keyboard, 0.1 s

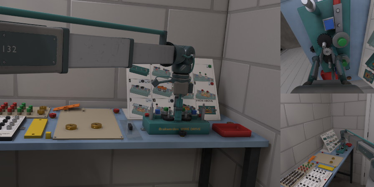R 158 275 1052, 0 100 0, -2 0 100, 25. Base. Camera 331, 1 19 98, 100 -6 0

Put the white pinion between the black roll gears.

> f1 q1 x5
